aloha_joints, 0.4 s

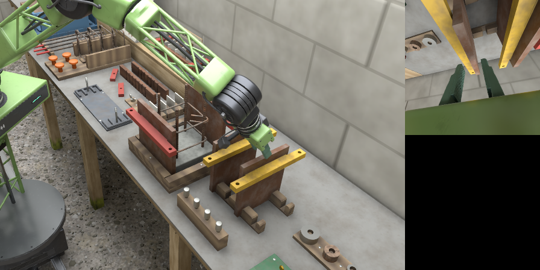R joints 10 50 69 34 53 98, 1098 -79 230, 29 40 -87, -80 59 0, 36. Torso joints 623. Base. Camera 1168 -974 950, -21 77 -61, 95 30 5
[0.178, 0.866, 1.196, 0.585, 0.924, 1.707, 0.34, 0.623, 0.000, 0.000, 0.000]

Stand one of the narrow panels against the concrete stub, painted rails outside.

[0.162, 0.902, 1.191, 0.597, 0.889, 1.699, 0.34, 0.623, 0.000, 0.000, 0.000]
